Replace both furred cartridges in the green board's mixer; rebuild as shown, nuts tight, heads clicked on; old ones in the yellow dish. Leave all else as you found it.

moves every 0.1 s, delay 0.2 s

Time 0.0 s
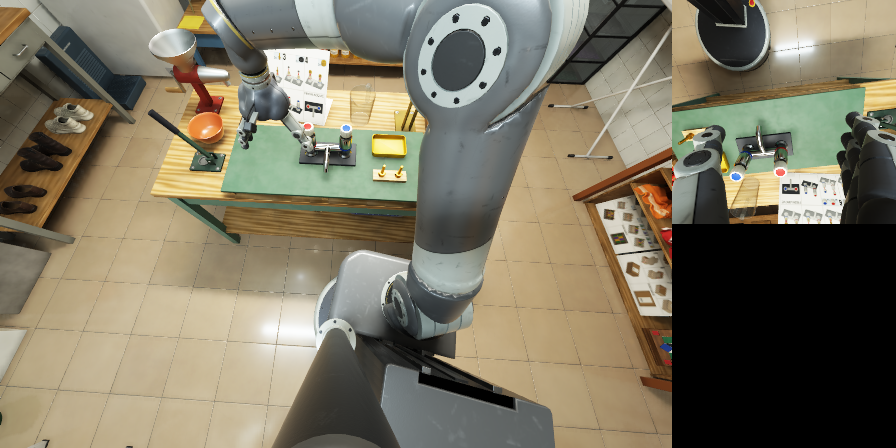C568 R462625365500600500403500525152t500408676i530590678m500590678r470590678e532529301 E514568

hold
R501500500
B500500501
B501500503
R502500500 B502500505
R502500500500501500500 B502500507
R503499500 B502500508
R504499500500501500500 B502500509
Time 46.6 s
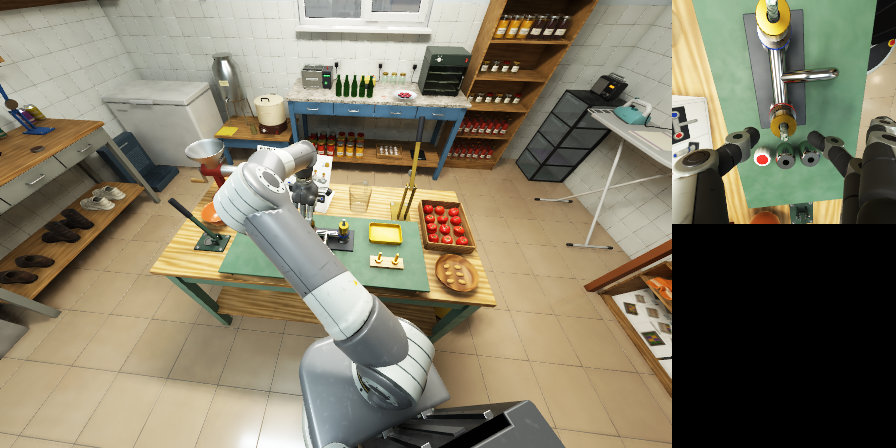C549 R474674414499600496476496403064t500455676i530617664m500543678r470625657e465568326 E481549

R500513500i500505496
R500508500i500505496
R500504500i500504496
hold
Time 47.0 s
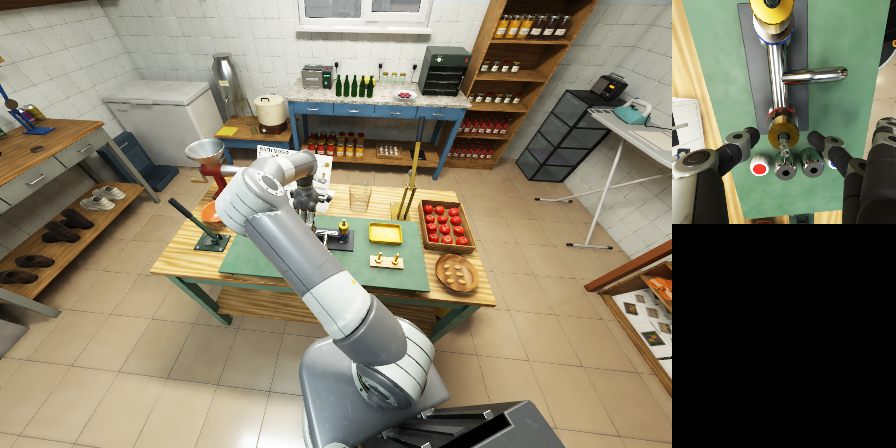C549 R474681414500600496477496403064t500455676i530621660m500543678r470625657e464571328 E481549

hold
Rt500504500m500496500
Rt500505500m500495500
hold
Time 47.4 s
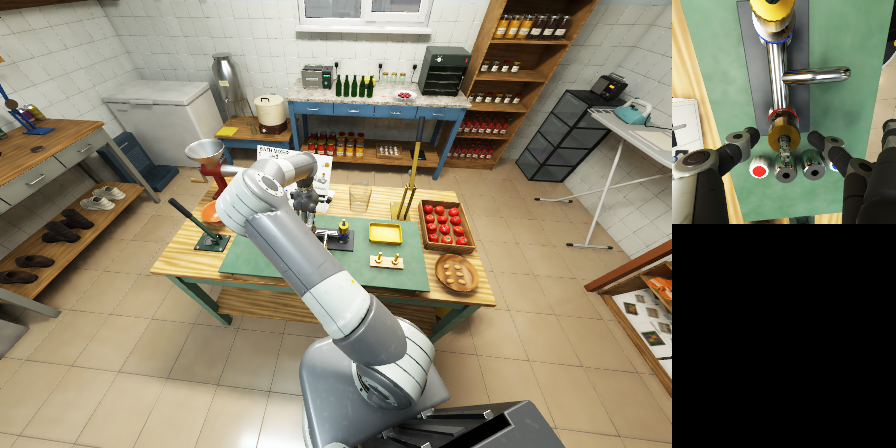C549 R473681414500600496477496403064t500455676i530624657m500543678r470625657e464571328 E481549

Rt500505500m500495500
Rt500505500m500495500
Rt500505500
Rt500505500m500495500
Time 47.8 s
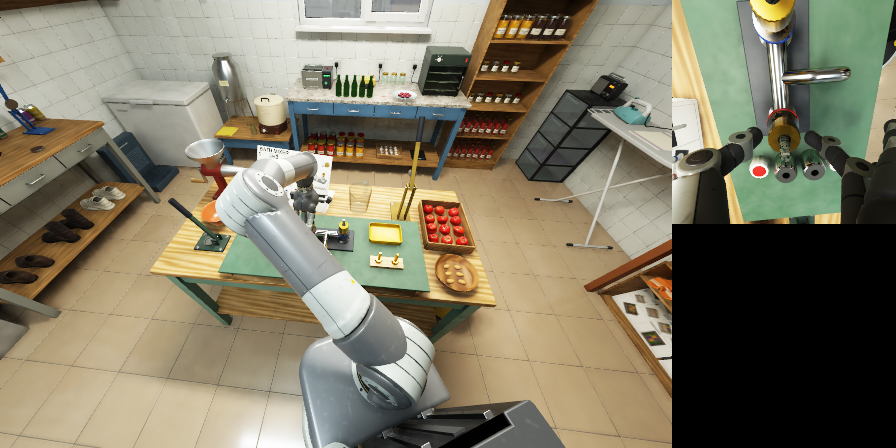C549 R473681414500600496477496403054t500460676i530624657m500537678r470625657e464571328 E481549

Rt500505500m500495500
Rt500505500
Rt500505500m500496500
Rt500505500m500500501
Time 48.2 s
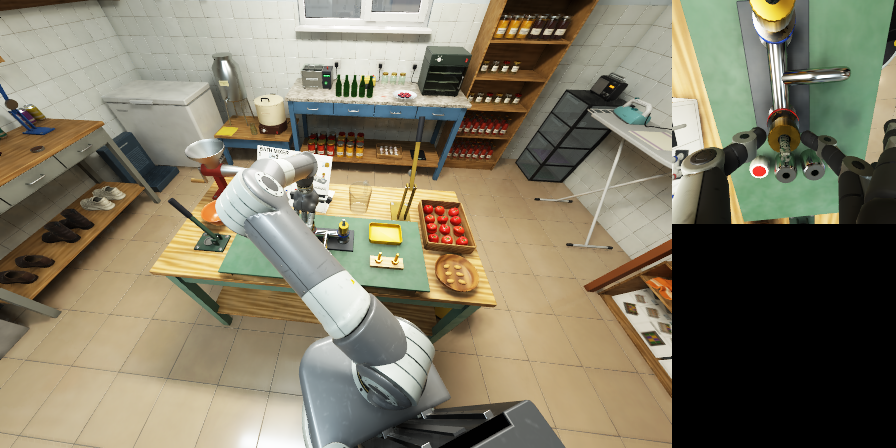C549 R473681414500600496477496403043t500465676i530624657m500531678r470625657e464571328 E481549

Rt500501500m500499500
Rt500507498i500497503m500488497r500497503
Rt500514496i500493506m500476492r500493506
R500500500500496500500t500519494i500493506m500470489r500493506
R501500500500476500500i500492506m500472489r500492506
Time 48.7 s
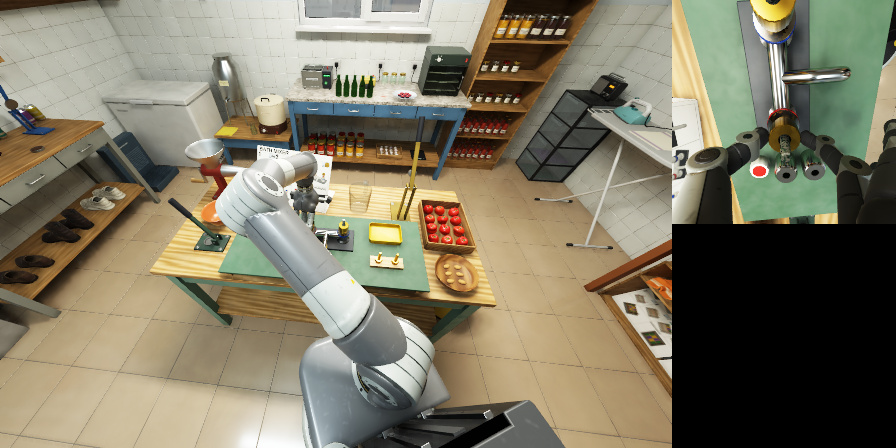C549 R473681414500600496477496403038t500469676i530623658m500530678r470624658e464571328 E481549

R501500500500454500500t500520494i500492506m500471489r500492506
R501499500500445500500i500492506r500492506
R501499500500443500500i500492505r500492505
R501500500499443500500i500492505r500492505
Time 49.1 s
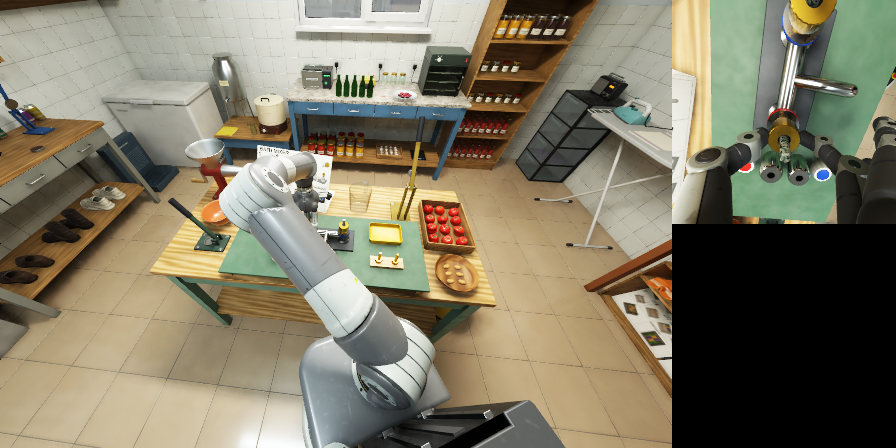C549 R473682414501600496524496403035t500470676i530614666m500528678r470614665e469566329 E481549

R501500500499443500500i500492505r500492505
R501499500500443500500i500492505r500492505
R501500500500444500500i500492504r500492504
R501500500500444500500
